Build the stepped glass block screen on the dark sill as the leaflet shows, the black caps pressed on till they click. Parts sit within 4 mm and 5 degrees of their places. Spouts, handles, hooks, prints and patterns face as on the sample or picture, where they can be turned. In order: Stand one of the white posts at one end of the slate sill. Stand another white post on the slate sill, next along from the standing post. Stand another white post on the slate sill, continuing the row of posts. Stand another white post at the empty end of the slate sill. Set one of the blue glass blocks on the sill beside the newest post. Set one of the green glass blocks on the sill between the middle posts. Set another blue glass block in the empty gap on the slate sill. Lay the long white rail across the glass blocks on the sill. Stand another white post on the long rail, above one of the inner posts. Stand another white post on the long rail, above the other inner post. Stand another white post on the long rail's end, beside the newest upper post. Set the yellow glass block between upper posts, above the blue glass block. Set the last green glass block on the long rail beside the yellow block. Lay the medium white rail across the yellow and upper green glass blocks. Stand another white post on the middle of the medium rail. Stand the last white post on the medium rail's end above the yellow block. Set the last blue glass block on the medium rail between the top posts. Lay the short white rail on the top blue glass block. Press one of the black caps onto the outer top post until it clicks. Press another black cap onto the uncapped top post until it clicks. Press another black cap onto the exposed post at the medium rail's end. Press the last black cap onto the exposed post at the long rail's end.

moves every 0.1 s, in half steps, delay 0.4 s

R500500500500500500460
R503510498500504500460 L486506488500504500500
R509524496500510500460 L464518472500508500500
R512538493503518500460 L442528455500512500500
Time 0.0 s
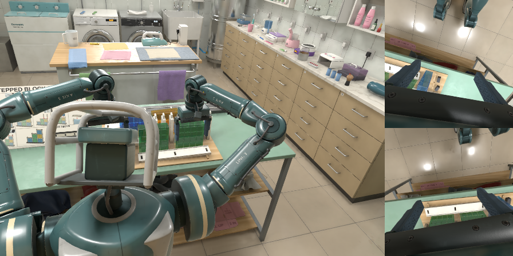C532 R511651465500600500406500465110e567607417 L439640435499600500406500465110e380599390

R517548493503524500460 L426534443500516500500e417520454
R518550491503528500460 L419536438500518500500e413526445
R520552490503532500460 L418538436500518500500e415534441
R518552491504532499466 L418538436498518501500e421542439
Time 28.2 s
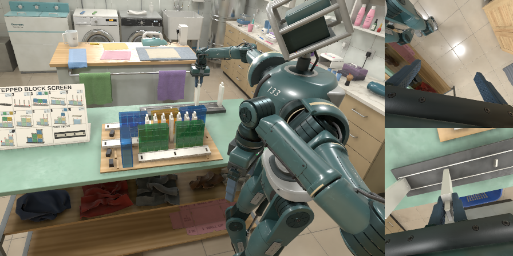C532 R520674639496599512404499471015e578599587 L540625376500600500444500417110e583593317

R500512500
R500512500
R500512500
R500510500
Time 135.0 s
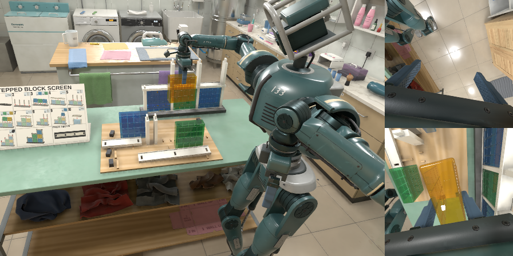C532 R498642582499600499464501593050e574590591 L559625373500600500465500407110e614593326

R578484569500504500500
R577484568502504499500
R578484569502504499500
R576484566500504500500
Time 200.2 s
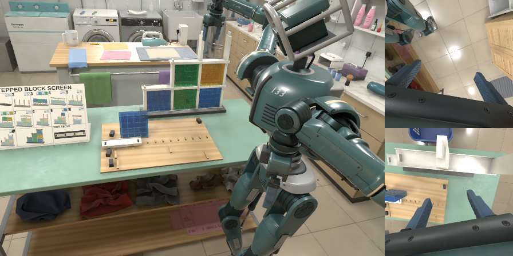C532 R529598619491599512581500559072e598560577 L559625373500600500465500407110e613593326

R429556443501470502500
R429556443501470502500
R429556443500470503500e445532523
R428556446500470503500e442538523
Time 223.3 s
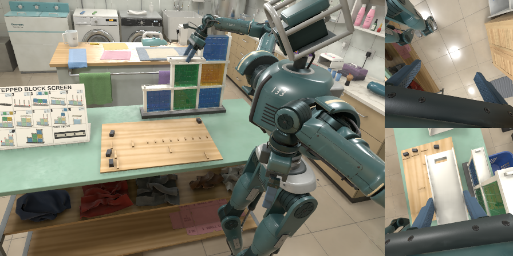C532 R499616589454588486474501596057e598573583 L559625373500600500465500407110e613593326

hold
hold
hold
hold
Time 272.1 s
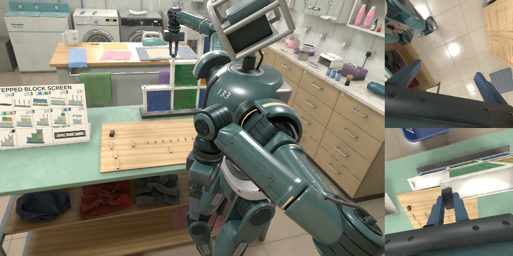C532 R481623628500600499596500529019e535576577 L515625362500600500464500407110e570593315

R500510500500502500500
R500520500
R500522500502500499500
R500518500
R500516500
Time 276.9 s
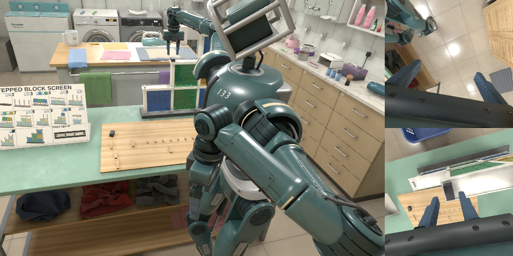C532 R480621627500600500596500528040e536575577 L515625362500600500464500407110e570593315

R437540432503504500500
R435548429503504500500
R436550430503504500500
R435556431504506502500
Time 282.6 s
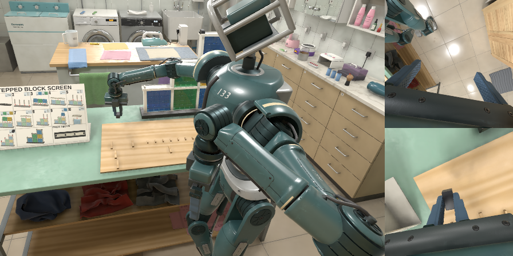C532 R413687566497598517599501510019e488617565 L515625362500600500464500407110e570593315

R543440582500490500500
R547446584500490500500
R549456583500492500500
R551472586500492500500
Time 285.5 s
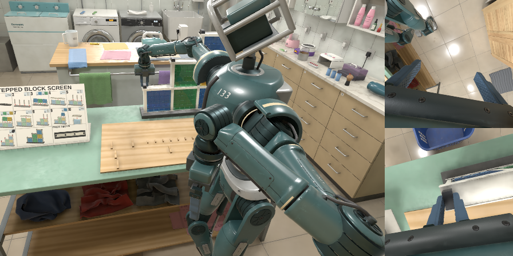C532 R441668616495599516596500528019e510594578 L515625362500600500464500407110e570593315

R498520501
R499506498
R499504498
R500502500
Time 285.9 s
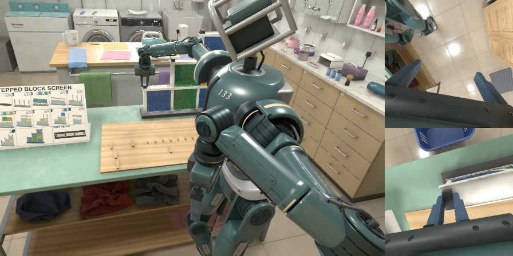C532 R441668616494598516596501528019e509595577 L516625361499600500464500407110e570593315

hold
hold
R500502500500500500521
hold
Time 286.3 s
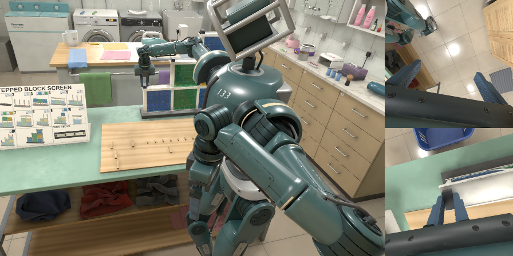C532 R441668616495599516596500528019e510594578 L515625362500600500464500407110e570593315

R500502500
hold
R500498500
R500482500
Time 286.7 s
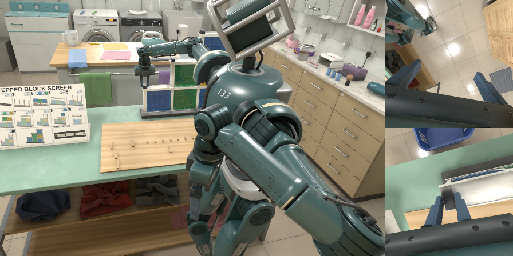C532 R441669616495599516596500528029e510594578 L515625362500600500464500407110e570593315

R498464501
R498456497
R496456491
R487454479
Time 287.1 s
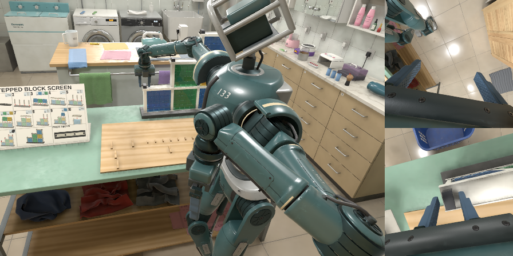C532 R441668616495599516596500528040e510594578 L515625362500600500464500407110e570593315

R479454468
R470452453
R465452442500500500530
R462452438
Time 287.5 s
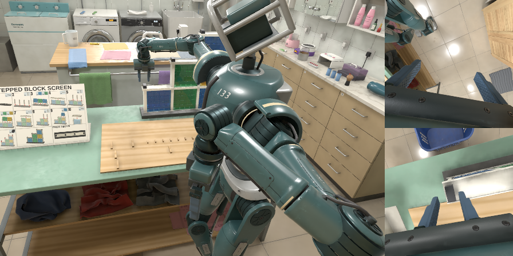C532 R440660615495599516596500528040e511592578 L515625362500600500464500407110e570593315

R465456442
R474466452
R486478468
R493488483
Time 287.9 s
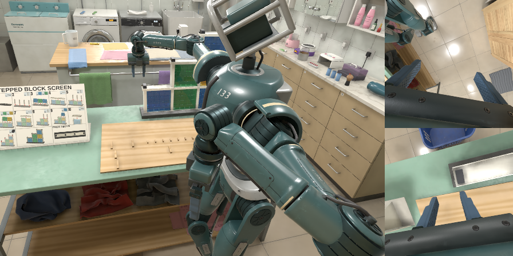C532 R433648604495598517596500528049e510592578 L515625362500600500464500407110e570593315

hold
hold
hold
hold
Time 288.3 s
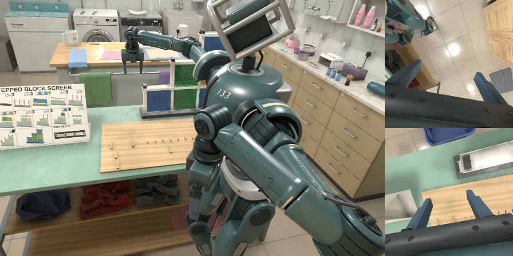C532 R429640595495598517596500528070e506596577 L515625362500600500464500407110e570593315

hold
R501500502
hold
hold
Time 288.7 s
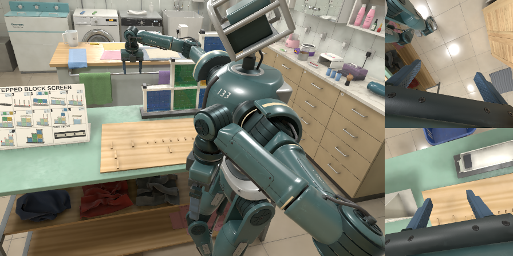C532 R428640594495598517596500528070e506596576 L515625362500600500464500407110e570593315

hold
hold
hold
hold
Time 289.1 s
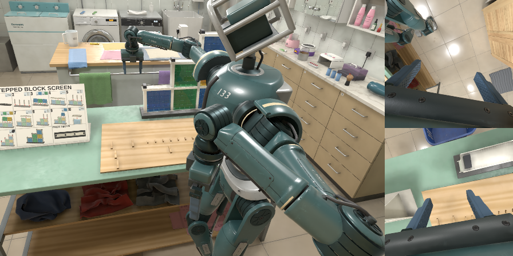C532 R429640595495598517596500528070e506596577 L515625362500600500464500407110e570593315

done
